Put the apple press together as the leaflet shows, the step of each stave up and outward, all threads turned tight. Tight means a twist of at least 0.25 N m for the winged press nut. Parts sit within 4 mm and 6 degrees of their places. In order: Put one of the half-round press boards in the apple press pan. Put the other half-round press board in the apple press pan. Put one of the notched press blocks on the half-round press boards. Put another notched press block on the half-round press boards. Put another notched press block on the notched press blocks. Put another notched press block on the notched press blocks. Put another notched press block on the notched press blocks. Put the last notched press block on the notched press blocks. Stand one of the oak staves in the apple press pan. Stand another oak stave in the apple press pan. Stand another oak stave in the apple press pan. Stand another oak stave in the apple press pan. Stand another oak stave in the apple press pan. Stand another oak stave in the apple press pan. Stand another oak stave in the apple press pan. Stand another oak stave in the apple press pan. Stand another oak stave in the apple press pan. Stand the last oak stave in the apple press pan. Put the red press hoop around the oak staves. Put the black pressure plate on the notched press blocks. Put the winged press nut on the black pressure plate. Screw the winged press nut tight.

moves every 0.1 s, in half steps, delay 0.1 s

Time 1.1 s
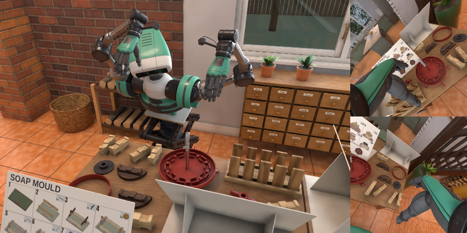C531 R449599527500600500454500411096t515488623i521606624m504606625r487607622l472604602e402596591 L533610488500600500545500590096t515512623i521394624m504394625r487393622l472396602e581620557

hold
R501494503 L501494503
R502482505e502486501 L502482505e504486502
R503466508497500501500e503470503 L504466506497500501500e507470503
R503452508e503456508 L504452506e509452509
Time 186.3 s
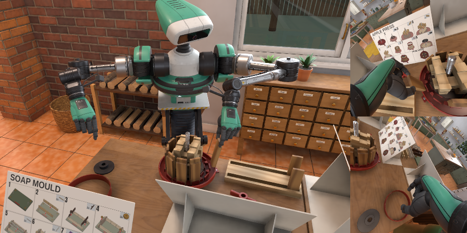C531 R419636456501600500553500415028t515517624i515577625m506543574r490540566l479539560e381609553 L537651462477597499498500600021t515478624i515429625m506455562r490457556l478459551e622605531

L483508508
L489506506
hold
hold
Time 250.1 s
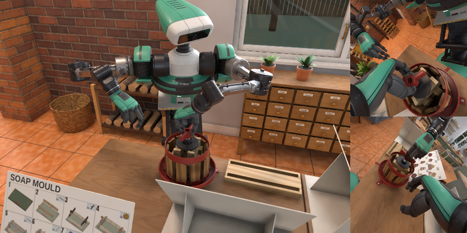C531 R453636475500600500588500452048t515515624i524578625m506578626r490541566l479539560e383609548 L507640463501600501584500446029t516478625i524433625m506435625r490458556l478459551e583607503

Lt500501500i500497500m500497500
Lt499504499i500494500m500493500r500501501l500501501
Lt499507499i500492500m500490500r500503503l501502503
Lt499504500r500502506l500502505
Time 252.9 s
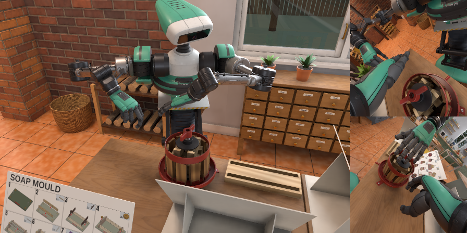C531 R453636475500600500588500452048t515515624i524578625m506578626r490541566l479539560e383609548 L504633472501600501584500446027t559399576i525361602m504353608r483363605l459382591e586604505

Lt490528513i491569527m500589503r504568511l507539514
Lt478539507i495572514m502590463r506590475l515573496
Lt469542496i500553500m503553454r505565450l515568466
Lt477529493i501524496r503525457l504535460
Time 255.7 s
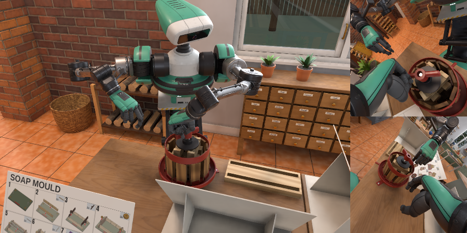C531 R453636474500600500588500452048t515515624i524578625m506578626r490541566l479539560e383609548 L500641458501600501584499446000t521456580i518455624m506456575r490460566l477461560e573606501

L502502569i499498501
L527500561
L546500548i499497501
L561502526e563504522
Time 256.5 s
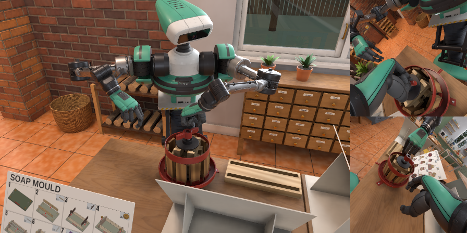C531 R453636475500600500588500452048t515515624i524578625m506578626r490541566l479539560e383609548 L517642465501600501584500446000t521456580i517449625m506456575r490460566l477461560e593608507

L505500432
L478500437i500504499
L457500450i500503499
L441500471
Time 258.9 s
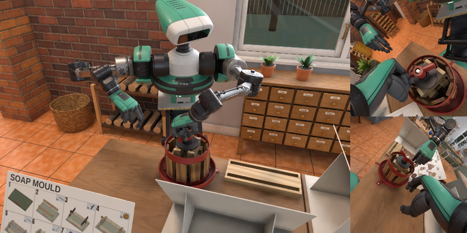C531 R453636474500600500588500452048t515515624i524578625m506578626r490541566l479539560e383609548 L500643457501600501584499446000t521456580i518456623m506456575r490460566l477461560e572607501

L480502563e544502509
L507502567i499497501
L529500562i499496501
L550502545i499496501
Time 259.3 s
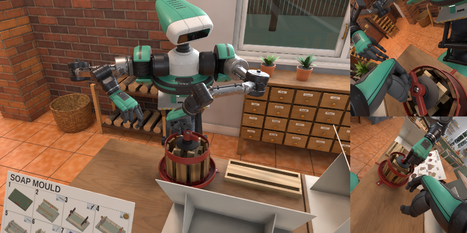C531 R453636475500600500588500452048t515515624i524578625m506578626r490541566l479539560e383609548 L503644470501600500584499446000t521456580i517452624m506456575r490460566l477461560e583608504

L564500525
L567500498i500501500
L563500474e527498512
L544500452e498492499
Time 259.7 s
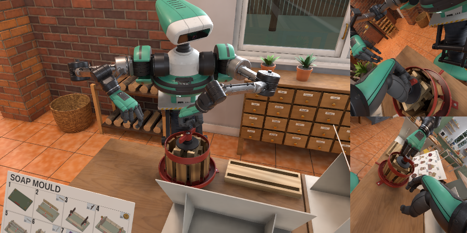C531 R453636475500600500588500452048t515515624i524578625m506578626r490541566l479539560e383609548 L514644469501600500584500446000t521456580i517448626m506456575r490460566l477461560e593610507

L526500437i500503499
L499500434i500503499
L475500438
L451500453i500501499
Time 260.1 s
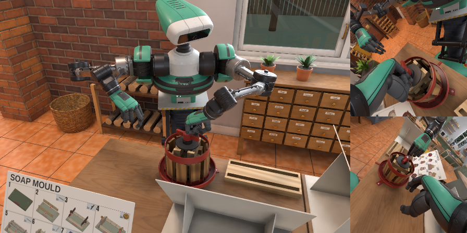C531 R453636475500600500588500452048t515515624i524578625m506578626r490541566l479539560e383609548 L515644456501600501584500446000t521456580i517453624m506456575r490460566l477461560e584609504

L438500472
L433500498
L438500520i500499500e477494498
L452500538
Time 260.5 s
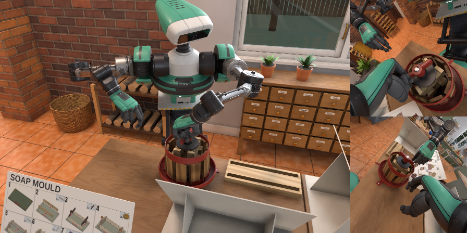C531 R453636474500600500588500452048t515515624i524578625m506578626r490541566l479539560e383609548 L503644455501600501584500446000t521456580i518456623m506456575r490460566l477461560e572608501

L469500545i499498501
L486502544i499497501
L498502539i499496501
L504500530i499496501
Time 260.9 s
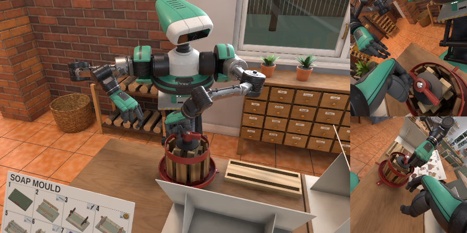C531 R453636475500600500588500452048t515515624i524578625m506578626r490541566l479539560e383609548 L499645463501600500584499446000t521456580i518455624m506456575r490460566l477461560e577608502

L505500527i499496501
L508500521i499495501
L510500518
L509498515i499495502
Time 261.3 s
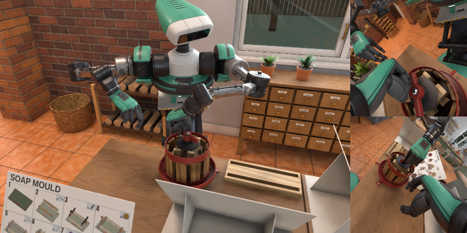C531 R453636474500600500588500452048t515515624i524578625m506578626r490541566l479539560e383609548 L500645467501600500584500446000t521456580i517454624m506456575r490460566l477461560e581609503

L508498512i499494502
L507500510
L504500506
hold
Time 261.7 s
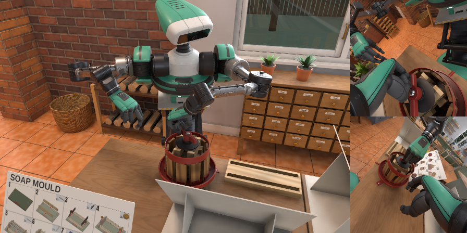C531 R453636474500600500588500452048t515515624i524578625m506578626r490541566l479539560e383609548 L501644468501600500584500446000t521456580i517448626m506456575r490460566l477461560e583609503

Li500501500
hold
L504500506
L506500507
L507500508
L507500508i500502499
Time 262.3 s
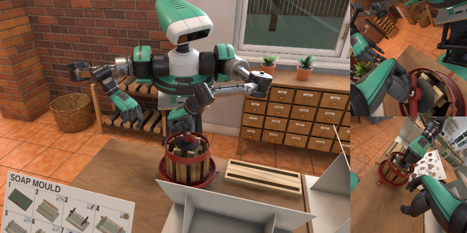C531 R453636474500600500588500452048t515515624i524578625m506578626r490541566l479539560e383609548 L501644469501600500584500446000t521456580i517448626m506456575r490460566l477461560e584609504

hold
hold
Li500504499
hold
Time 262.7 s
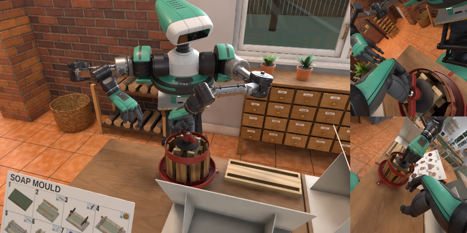C531 R453636474500600500588500452048t515515624i524578625m506578626r490541566l479539560e383609548 L501645469501600500584500446000t521456580i516448626m506456575r490460566l477461560e584610504

Li501505499
hold
Li501507497
L500500496i501507497
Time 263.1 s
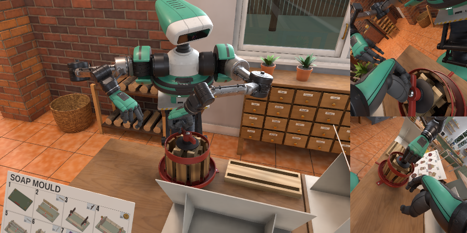C531 R453636474500600500588500452048t515515624i524578625m506578626r490541566l479539560e383609548 L501645469501600500584500446000t521456580i517449625m506456575r490460566l477461560e584610504

L494498489
L493492486i501505498e484488497
L493482486i501504498
L494470489i500501500
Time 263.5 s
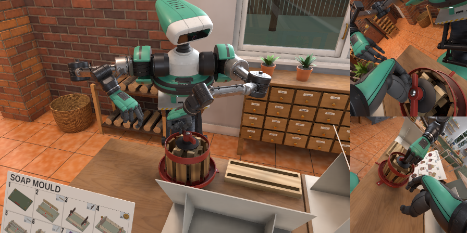C531 R453636475500600500588500452048t515515624i524578625m506578626r490541566l479539560e383609548 L500643467501600501584500446000t521457580i518456623m506456575r490460566l477461560e581608503

L497462492i500499500
L513464495
L533470495i500498501
L569474494500494500500
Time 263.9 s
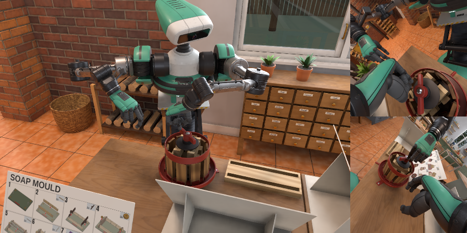C531 R453636475500600500588500452048t515515624i524578625m506578626r490541566l479539560e383609548 L501637466501600501584500446000t521457580i518456623m506456575r490460566l477461560e581605503

L600476493500484500500e580492527
L622480492500470500500i499498501e604494543
L631486492500460500500i499498501e608500553
L634498491500454500500e603508562
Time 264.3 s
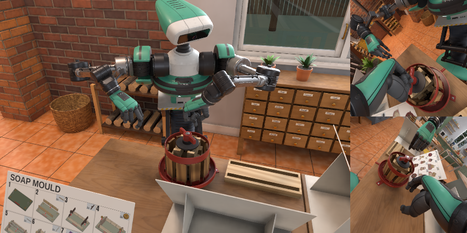C531 R453636475500600500588500452048t515515624i524578625m506578626r490541566l479539560e383609548 L522632464501600500591500459000t521456580i518454624m506456575r490460566l477461560e600604511

L634510491500454500500e598512573
L633516488499454502500e584512571
L628516488500456500500e570510569
L612510491500468500500e548508553
